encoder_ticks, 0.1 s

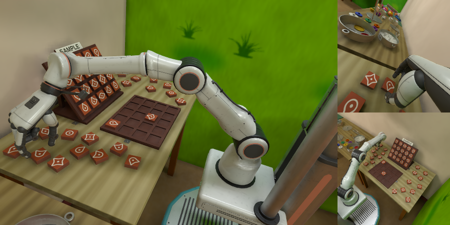R joints -14 45 55 16 74 -92, 748 312 45, 1 2 -100, 28 96 2, 36, tips 22 26 176, 21 106 178, 9 62 105, -14 57 94, -30 55 84. Torso joints 327. Base. Camera 229 711 602, 19 -82 -55, -94 -31 14
1883,2559,2679,2232,2889,998,36,22,26,176,21,106,178,9,62,105,-14,57,94,-30,55,84,327,0,0,2048

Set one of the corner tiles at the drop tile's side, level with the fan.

1880,2573,2676,2238,2881,993,36,22,26,176,21,106,178,9,62,105,-14,57,94,-30,55,84,327,0,0,2048
